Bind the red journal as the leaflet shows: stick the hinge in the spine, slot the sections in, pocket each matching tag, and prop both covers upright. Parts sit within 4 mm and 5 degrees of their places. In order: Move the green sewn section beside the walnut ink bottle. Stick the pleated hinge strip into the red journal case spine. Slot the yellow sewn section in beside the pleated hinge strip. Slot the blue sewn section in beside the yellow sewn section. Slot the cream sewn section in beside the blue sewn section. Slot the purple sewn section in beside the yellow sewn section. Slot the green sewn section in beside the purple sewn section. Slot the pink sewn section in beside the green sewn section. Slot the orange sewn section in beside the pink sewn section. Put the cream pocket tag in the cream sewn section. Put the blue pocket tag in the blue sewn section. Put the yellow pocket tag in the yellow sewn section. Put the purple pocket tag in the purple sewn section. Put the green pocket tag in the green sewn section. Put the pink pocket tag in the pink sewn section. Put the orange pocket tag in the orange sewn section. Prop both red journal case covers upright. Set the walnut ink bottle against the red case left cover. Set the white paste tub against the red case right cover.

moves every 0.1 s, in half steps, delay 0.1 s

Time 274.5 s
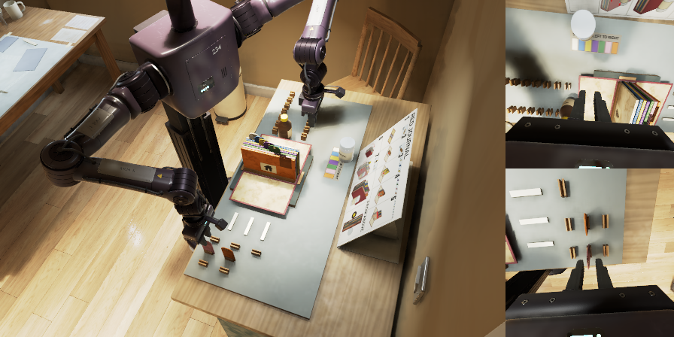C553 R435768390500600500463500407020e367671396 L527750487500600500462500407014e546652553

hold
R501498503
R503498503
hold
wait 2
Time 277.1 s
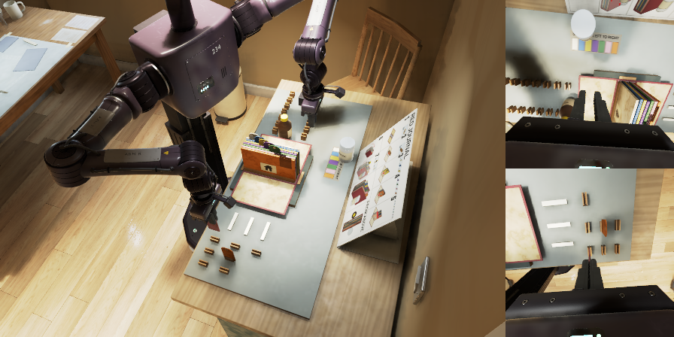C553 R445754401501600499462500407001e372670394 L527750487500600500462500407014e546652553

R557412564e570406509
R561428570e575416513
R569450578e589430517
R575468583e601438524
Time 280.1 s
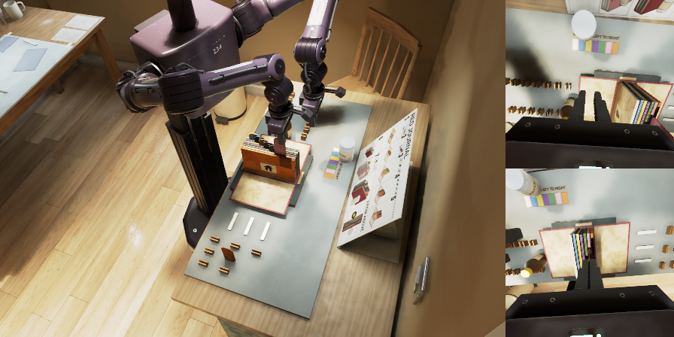C553 R499740459500600499462499407001e444642418 L527750487500600500462500407014e546652553

R497514501
R497510501500500500500
hold
hold
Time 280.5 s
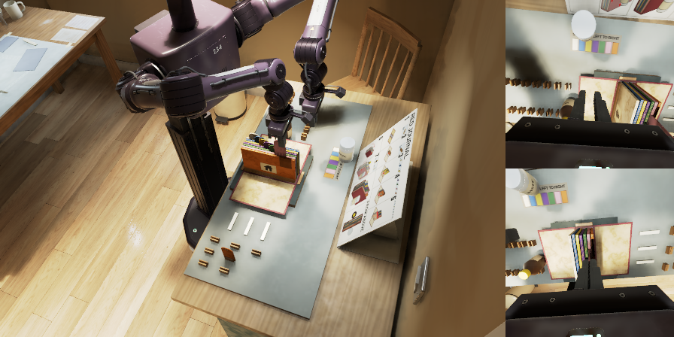C553 R499743459500600500462500407001e444644417 L527750487500600500462500407014e546652553

hold
R496498498
hold
hold
hold
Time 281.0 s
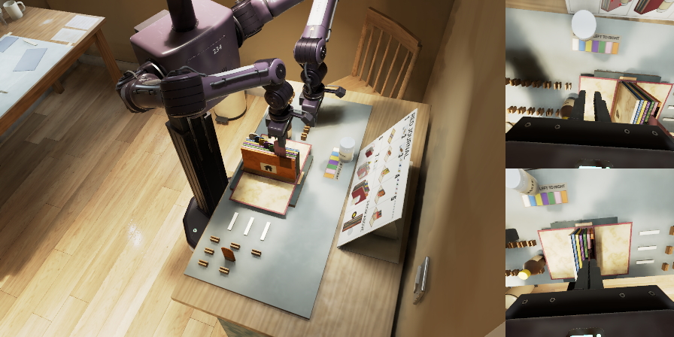C553 R499743459500600500462500407001e444644417 L527750487500600500462500407014e546652553

R496500500
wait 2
R496498498
hold
R496502500
R497510501
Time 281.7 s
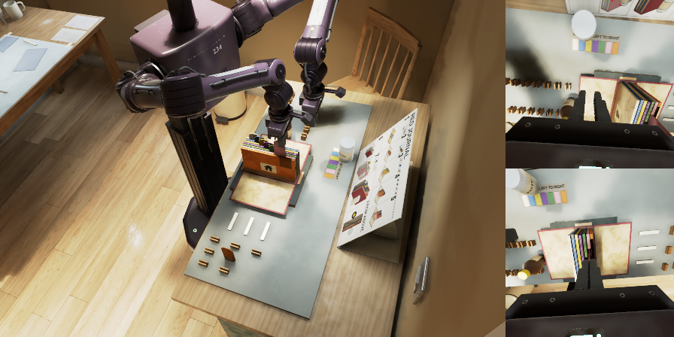C553 R499743459500600500462500407001e444644417 L527750487500600500462500407014e546652553

R497522501
R497534501
R496538498
R496532498
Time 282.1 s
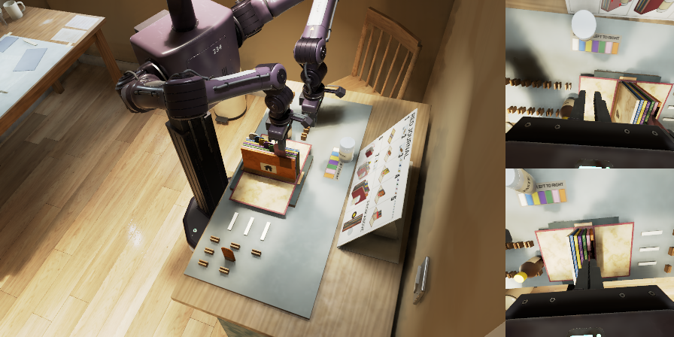C553 R499748459500600500462500407001e446647417 L527750487500600500462500407014e546652553

R497520501501500498513
hold
R496500500
hold
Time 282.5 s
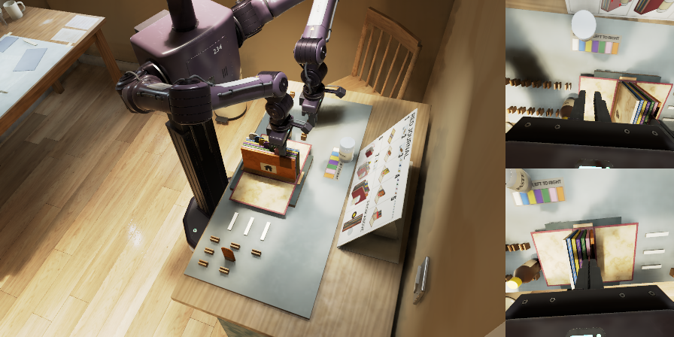C553 R499753459500600501462501407001e447650416 L527750487500600500462500407014e546652553

hold
hold
R496488498
R496470498
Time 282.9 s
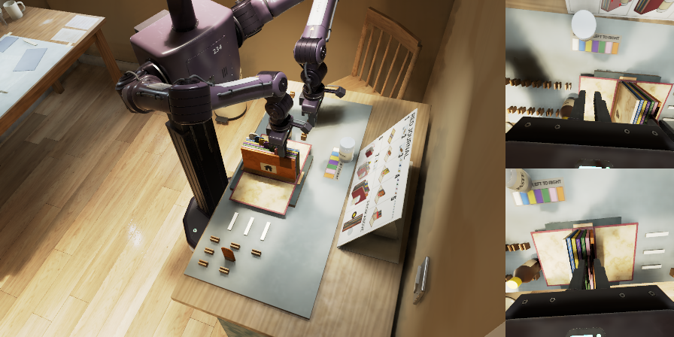C553 R499753459500600501462501407014e447650416 L527750487500600500462500407014e546652553

R484456482500500500506
R464454452
R449460421e426470459
R437470403
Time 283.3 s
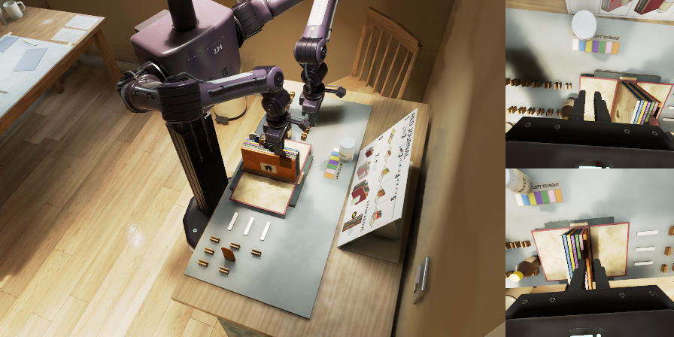C553 R496745454501600500462500407014e440645412 L527750488500600499462500407014e546652553

R433478397
R432484394
R431492396
R431500396497500501500e412504477
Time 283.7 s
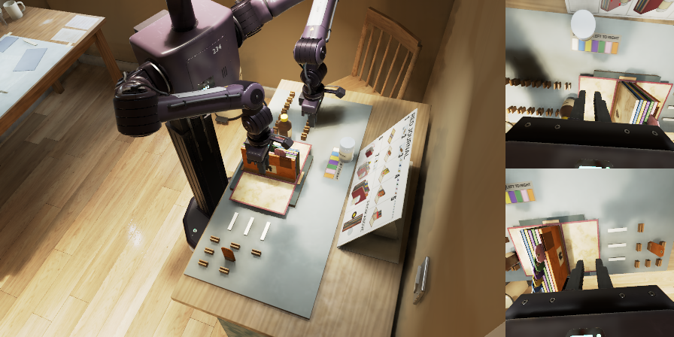C553 R482740431501600501462501407020e418642402 L527750487500600500462500407014e546652553

R434510400e422510484
R440524407
R445544411e443548475
R447562416e454558476
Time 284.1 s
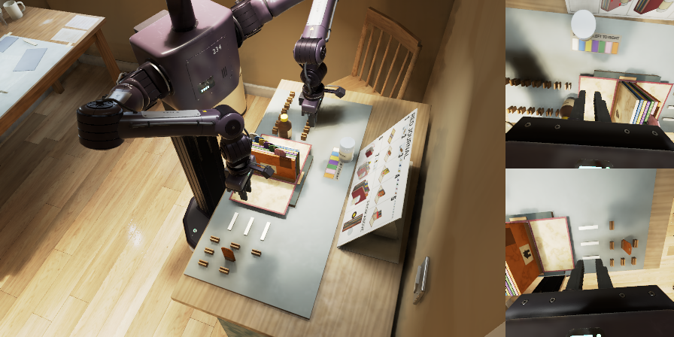C553 R470742411501600500462500407020e399645397 L527750487500600500462500407014e546652553

R449576421e462566477
R453584427e467574479
R459580439e476568485
R468562453e484554491
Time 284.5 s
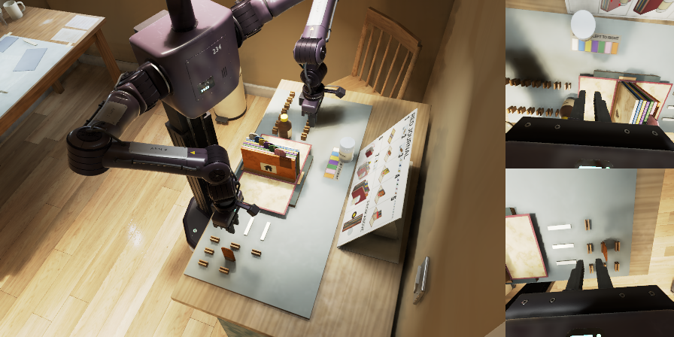C553 R459756392500600500462500407020e389660392 L527750487500600500462500407014e546652553

R481536472e489530495
R493512491
hold
hold
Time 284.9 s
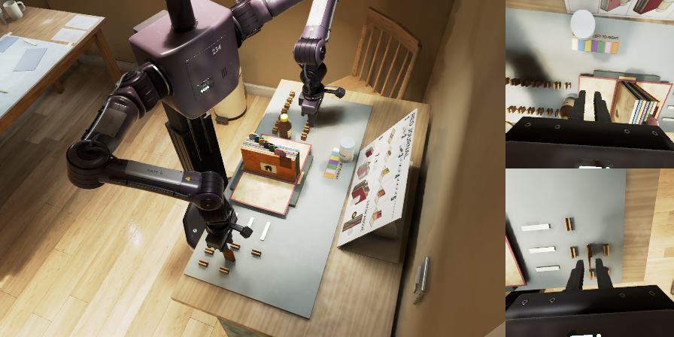C553 R452769383500600500462500407020e386667391 L527750487500600500462500407014e546652553

R498498504
R498502504
R499510502
R501522503
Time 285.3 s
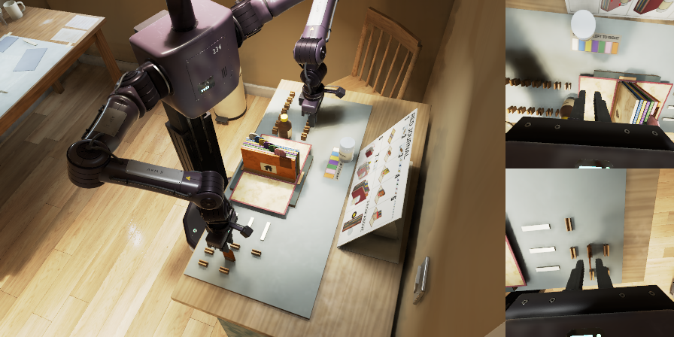C553 R453769383500600500462500407020e386668391 L527750487500600500462500407014e546652553

R502534505e513526495
R501538507e513530495
R498532504500500500500e512520497
R498520504500498500480
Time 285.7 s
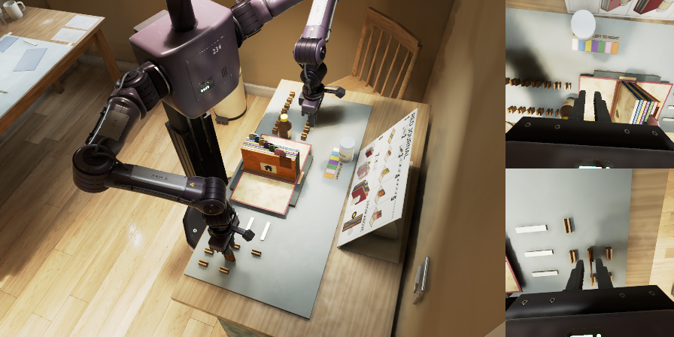C553 R453776384500600500462500407020e388672390 L527750487500600500462500407014e546652553

hold
R499498502500500500500
R499498502
hold
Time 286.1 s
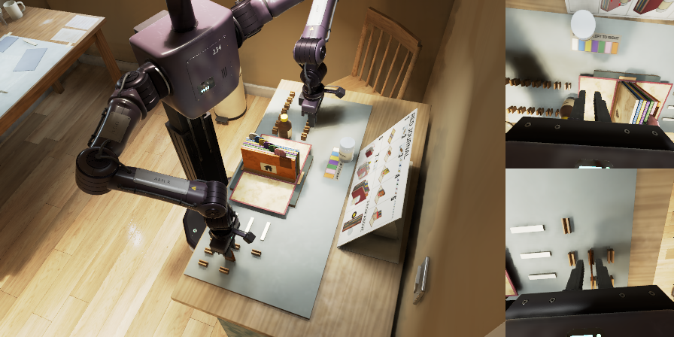C553 R453778384500600500463500407020e388673390 L527750487500600500462500407014e546652553

hold
hold
hold
R500492504
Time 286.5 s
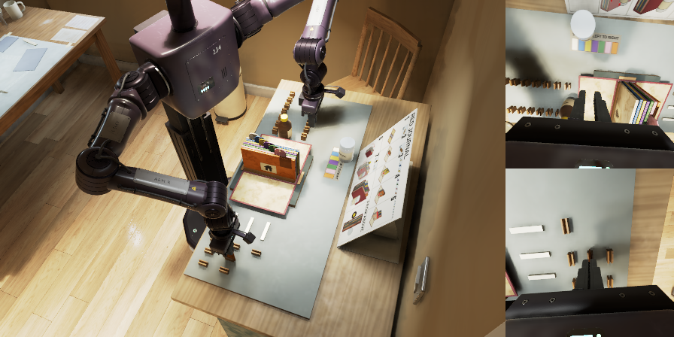C553 R453778384500600500463500407001e388673390 L527750487500600500462500407014e546652553

R500480504
R506466511
R515452526
R532446551
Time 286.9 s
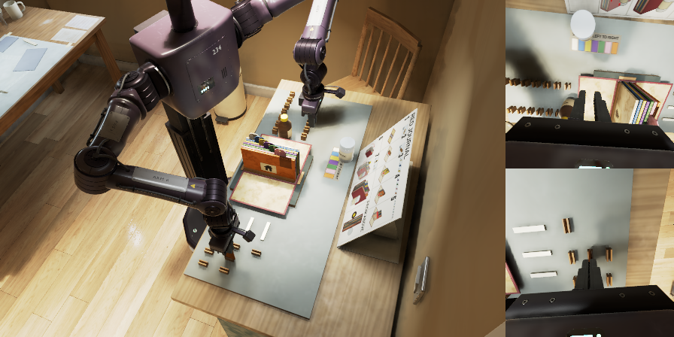C553 R453775384499600499463499407001e388672390 L527750487500600500462500407014e546652553

R552450577
R564456593
R568458595e580478502
R565458596e586470509
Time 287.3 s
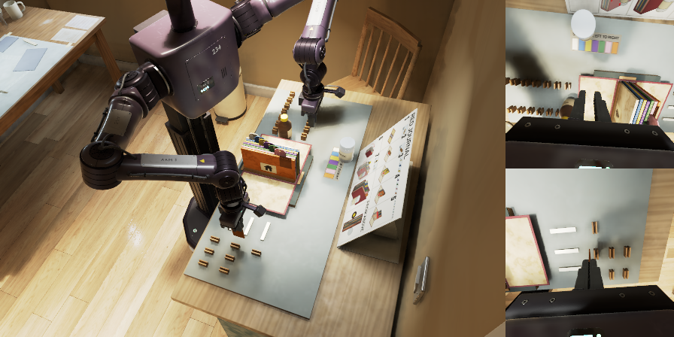C553 R464764399500600500463500407001e396668390 L527750487500600500462500407014e546652553

R564458595e590458519
R564458595e591458526
R564456595e591452537
R564458595e588460543
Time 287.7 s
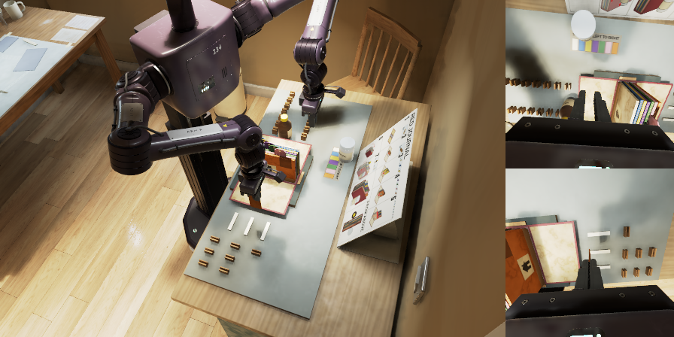C553 R479755420500600500463500407001e415660394 L527750487500600500462500407014e546652553

R564458593e585472545
R564458593e581462559
R563458592e576462566
R556462583
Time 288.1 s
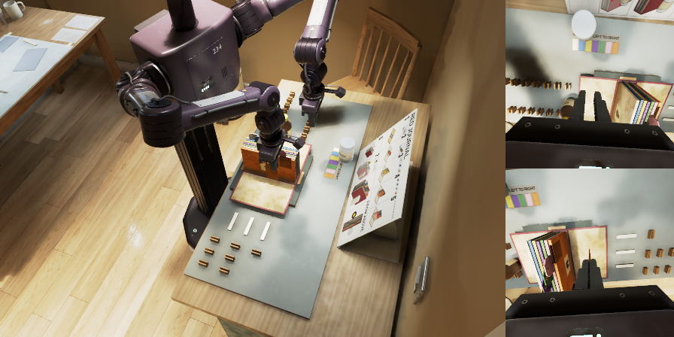C553 R494746441500600500463500407001e434650405 L527750487500600500462500407014e546652553

R540472563
R524482536
R508492512
hold
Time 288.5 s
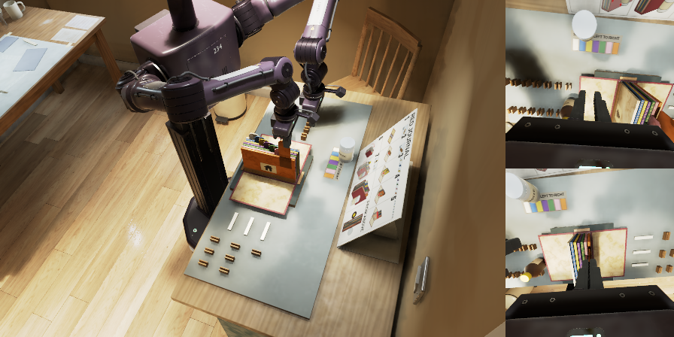C553 R504740455499600500463500407001e445647415 L527750488500600500462500407014e546652553

hold
hold
hold
R496500500
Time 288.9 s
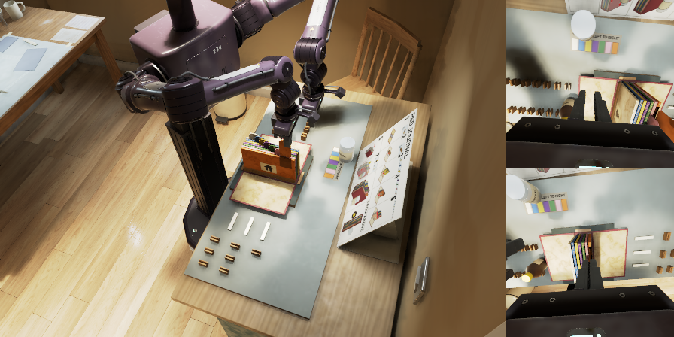C553 R504739455500600500463500407001e445647416 L527750487500600500462500407014e546652553

R494502498
R493504497501502498500
R493508497
R496514498
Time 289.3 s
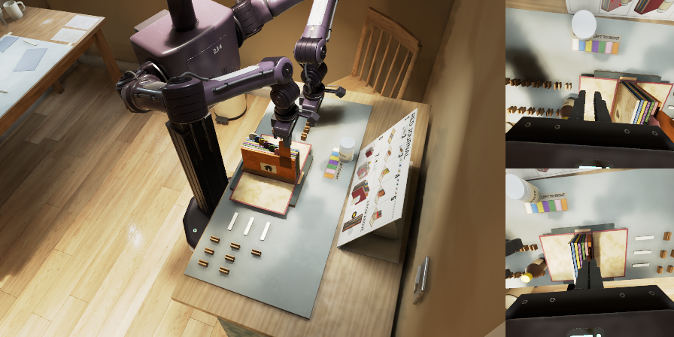C553 R503740455500600500462500407001e445648415 L527750487500600500462500407014e546652553

R497514501
R497510501
hold
hold
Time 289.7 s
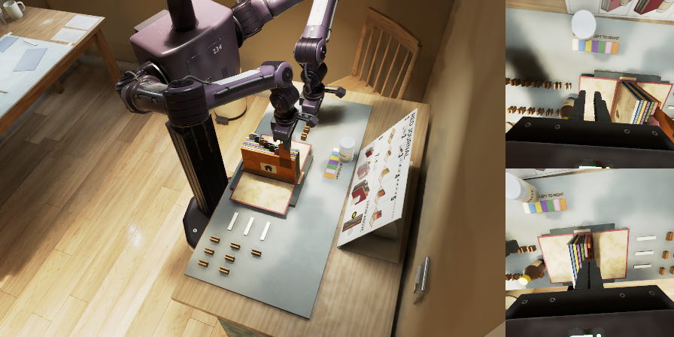C553 R503743455500600500462500407001e445649414 L527750487500600500462500407014e546652553

hold
R496504500
R497512501
R497522501
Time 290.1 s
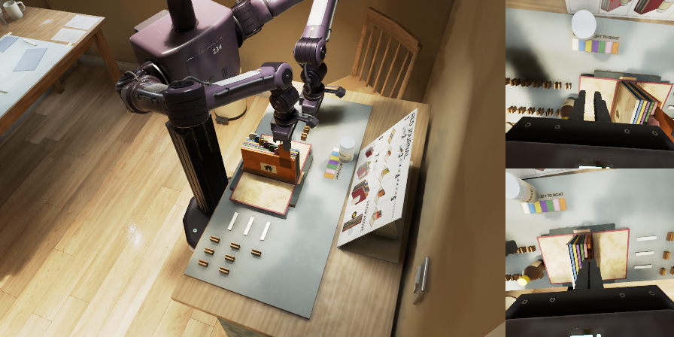C553 R503744455501600500462501407001e445650414 L527750487500600500462500407014e546652553

R496530498
R496534498
R497532501
R497528501
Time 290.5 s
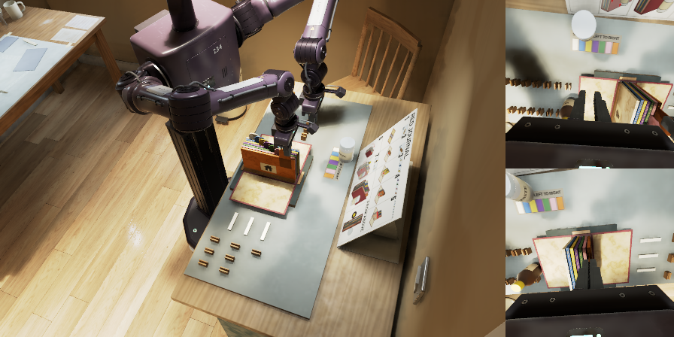C553 R503751455500600500462501407001e447653414 L527750487500600500462500407014e546652553

R496520500
R496510500
hold
hold
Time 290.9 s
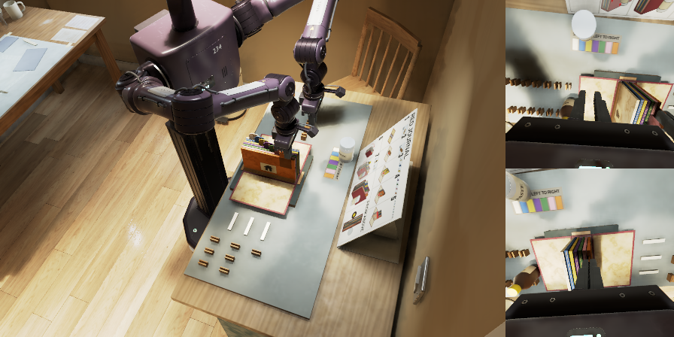C553 R503754455500600500462501407001e448655414 L527750487500600500462500407014e546652553

hold
R496506500500500500513
hold
hold
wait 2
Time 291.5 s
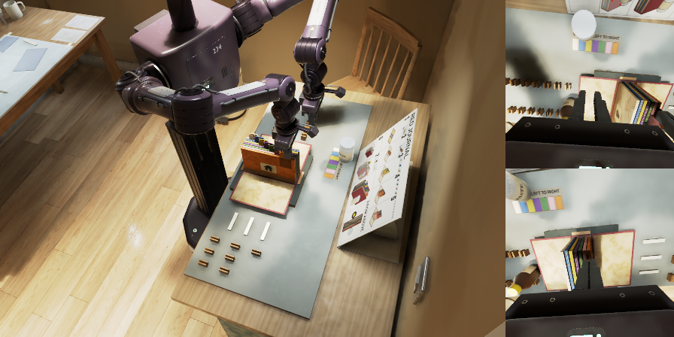C553 R503754455500600501462501408002e448655414 L527750487500600500462500407014e546652553

hold
R496490500 L495504502495504502540
R496476500 L491516505486510507540
R493464495503500497540 L487536514474518515540e503566584
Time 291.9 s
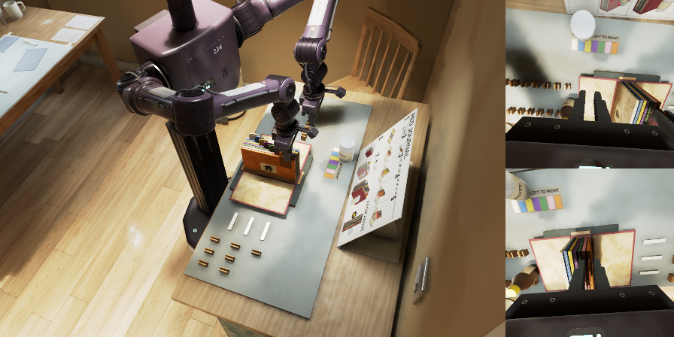C553 R503754455500600501462501407014e448655414 L527751487499600498461498408014e546653554

R487458486511500494540 L484558521459528524540e488592630
R475464467524500491540e422486444 L478570525451534529540e462604643
R462480447539500486540e382508421 L474570526448534534529e451598618
R451498431547498481537e358540415 L476564526454532535500e458568578
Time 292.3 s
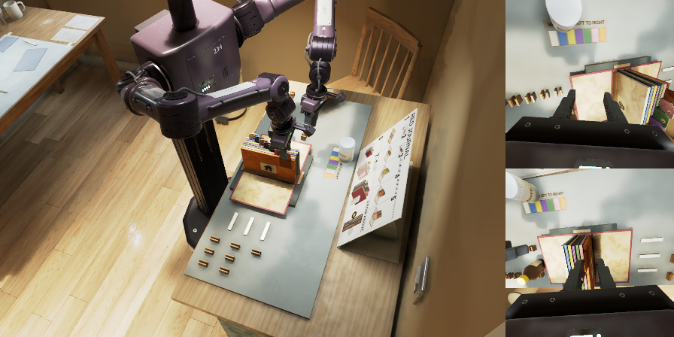C553 R501746451504599510462511408033e437652407 L524763491480594473447466422055e542671580

R450518428548498479500e364560432 L482552523463528530500e477538534
R456536435545500482500e392564458 L487538516473520521500e496520509
R467560451536500487500 L495518511486510512500
R476580466526500490500 L499504506
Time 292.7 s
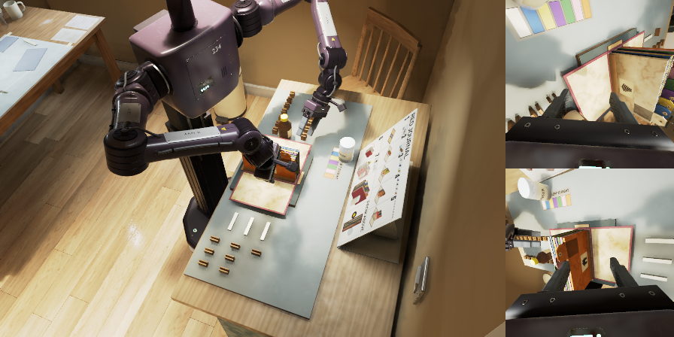C553 R491750436518588543467547418070e408663392 L520775496453576455445435448070e536681590

R480592472522500490500
R479590473518500493500
R483572479513502495500
R488546486509502495500
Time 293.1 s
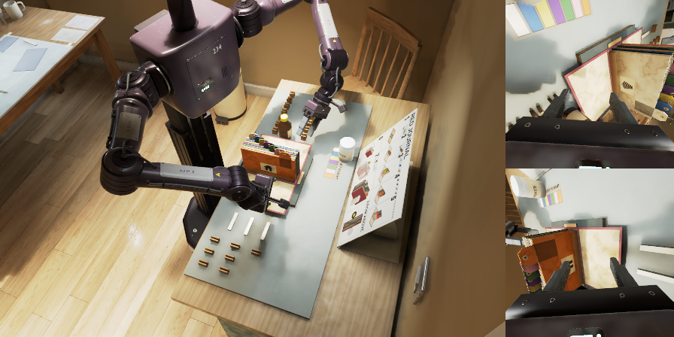C553 R487769429523577559471563428070e402676390 L520775497451574455446433450070e536681590

R492522494
hold
hold
hold
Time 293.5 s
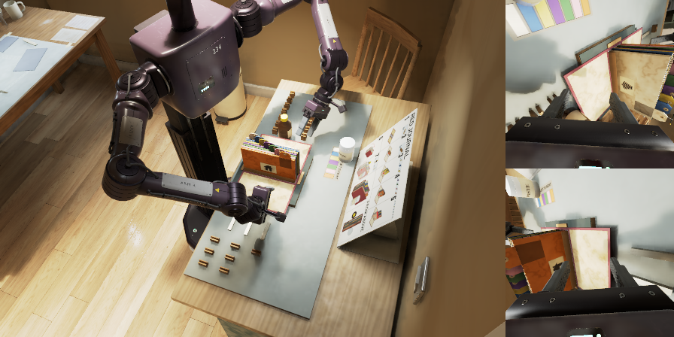C553 R485776427525574562472567431070e402680389 L520775497451574455445433449070e536681590

hold
hold
R500498500 L496498498
L494498498
hold
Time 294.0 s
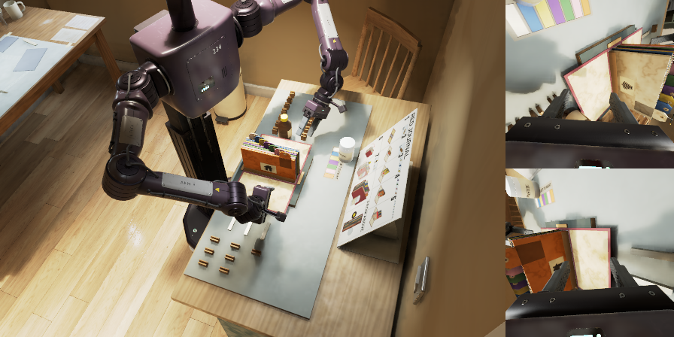C553 R485775427525575562472567431070e402680389 L520775497451574455446433449070e536681590

hold
L498500499
hold
R499504502 L497502501
R499510502 L497508501
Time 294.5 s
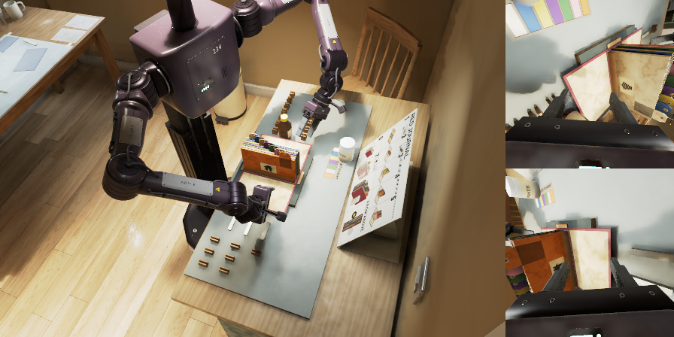C553 R485775427525575562472567431070e402680389 L519776496451574455446433449070e537681590

R498524504 L498520499
R499540508 L499532497
R501542513502498501500 L497538497
R504530517 L494536493
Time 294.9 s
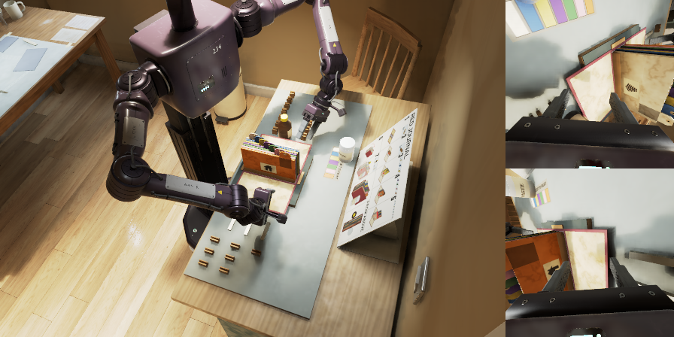C553 R486781428525575562472567431070e405683390 L519780496451574455445433449070e538682587

R505518519 L493524491
R504506517 L492508488
R503494514 L494496489
R499484506e504488500 L495486496
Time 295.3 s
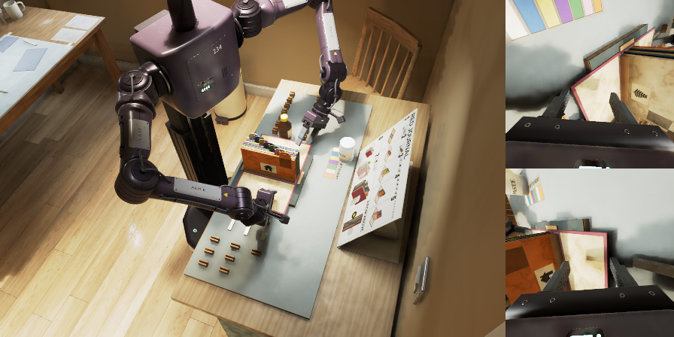C553 R487786432524574562472567431070e408687390 L519786494451574455446433449070e541684582

R497472501501500498500 L498472499500498500500
R498460504503500499500 L496460498497496501500
R499452506505500498500 L496450494494494504500
R500446509511500496500 L496442489492490508500
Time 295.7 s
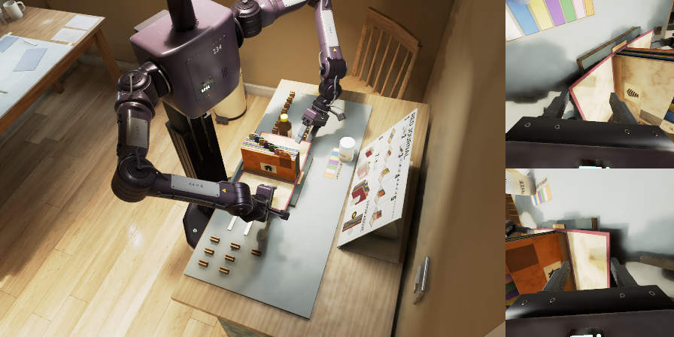C553 R487780433525574563473567432070e406683390 L518780493451574454447433449070e539683585

R503442514514500493500 L496440483489486510500
R507442520516500494500 L494442478488484512500
R509444525516500494500 L490442472489482510500
R509448530516500494500 L487446468487482510500
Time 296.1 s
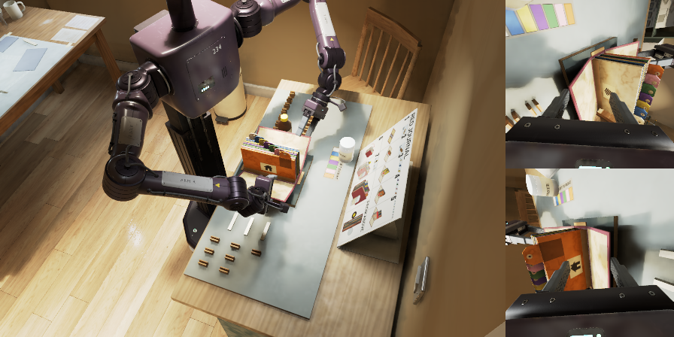C553 R489768436528567569475575438070e401681389 L518768489451567443457425449070e534682593

R510454533516500494500 L487452464485484509500
R511460535516500494500 L486456461485484509500
R514464539516500494500 L485462459485482509500
R515470541516500494500 L484468456485482509500
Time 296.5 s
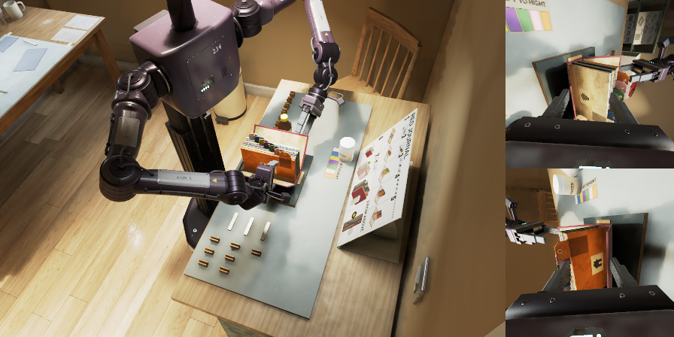C553 R491758443531557577479582448070e399682389 L516757481455557431469418452070e531681596

R514476543514500493500 L481474457485484509500
R513480540514500493500 L483480458486486507500
R513486536513500495500e512512503 L484486462489486506500
R510492533511500496500 L485490465489488504500
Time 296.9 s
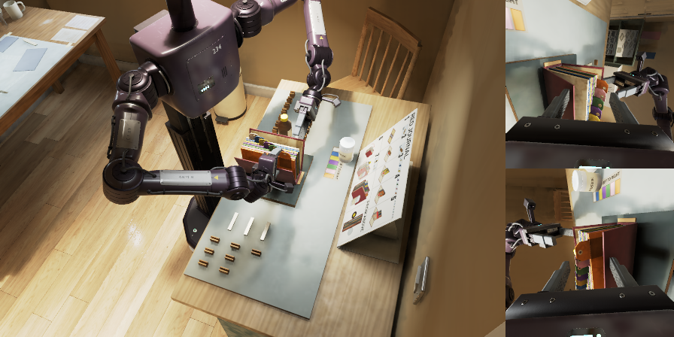C553 R495752452533546582483589457070e400686390 L512751471461546420480411458070e533682594

R508496527508500497500 L488494473492492503500
R507496520 L489496480
R503498512 L492498488498498499500
hold
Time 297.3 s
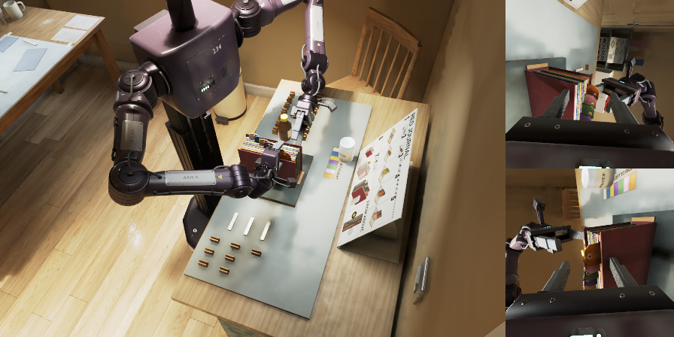C553 R498751458534541585485591463070e402688390 L510750465465541416485409462070e536683590

hold
hold
hold
R491490490 L503490514
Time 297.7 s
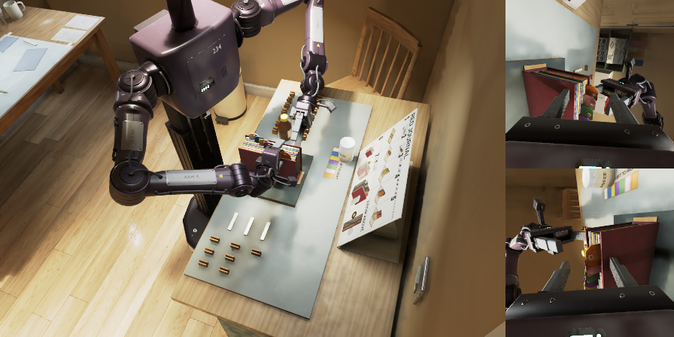C553 R498751459534541585485591462070e402688390 L510750464466540415485409462070e537683590

R488482477498500499500 L510480528
R484478471490500502500 L510474533
R482478471481500509500 L508476532
R486484477465500515500 L505486519
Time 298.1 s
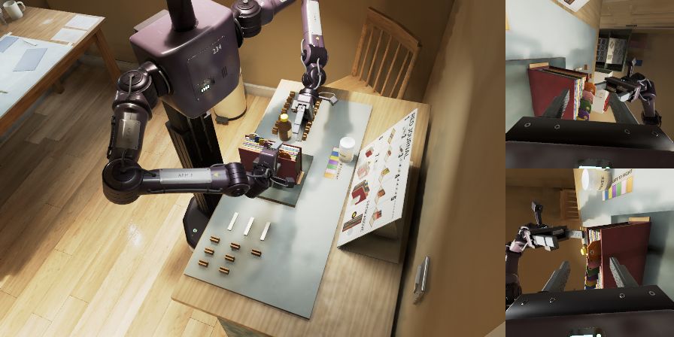C553 R496747453533546583483589458070e399685390 L512746470466540415485409462070e531682596

R493494486450500520500
R496498489444500524500
R496498489442500523500e565424515
R494496489440498522500
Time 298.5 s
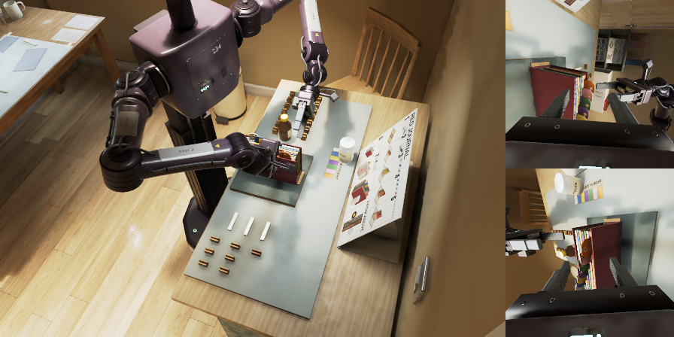C553 R494746450524577559471564429070e404672390 L513745471466540415485409462070e529681599

R490494487441500525500
R490492487442500523500
R492490488445500522500 L497498501
R493492491455500518500
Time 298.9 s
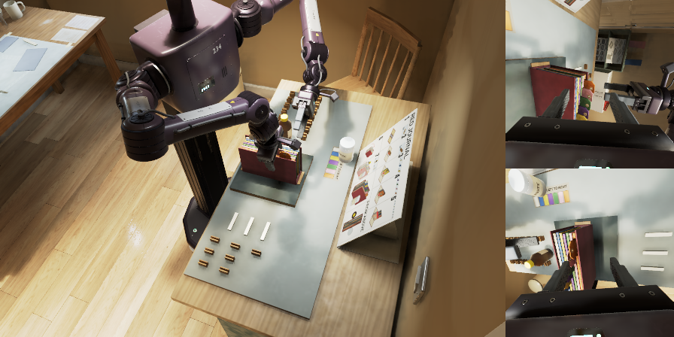C553 R493745447508598520464521409070e422656397 L513745471466540415485409462070e529681599

R494494493468500513500
R493496495484500506500
hold
hold
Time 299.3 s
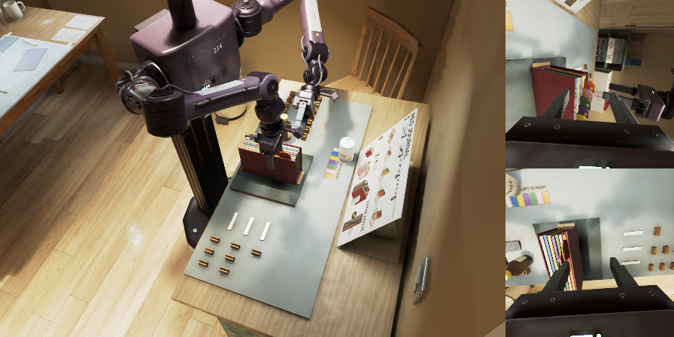C553 R493744446501600500462500407070e434648406 L513745472466540415485409463070e529681598

hold
hold
hold
R498500504
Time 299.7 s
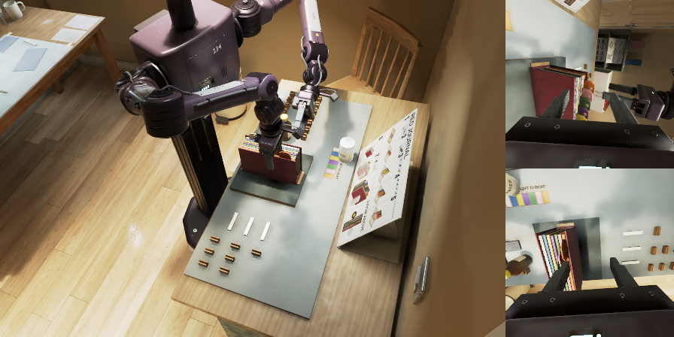C553 R492744445501600500463500407070e434648406 L513745471466540415485409462070e529681598

R497500503 L499498502
hold
hold
hold
B500501504
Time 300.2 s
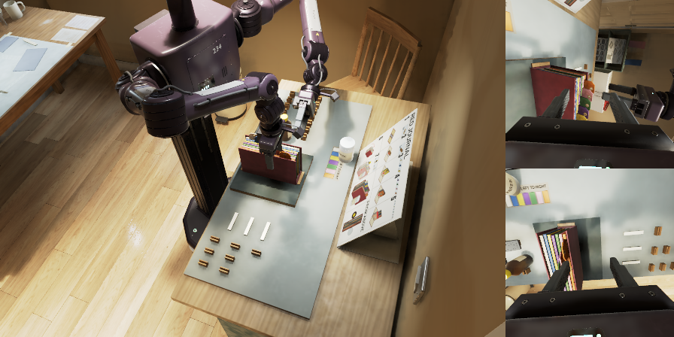C553 R492744446501600500463500407070e434648406 L513745472466540415485409462070e529681599

B499503516
B497506532
B495509547
B494512558
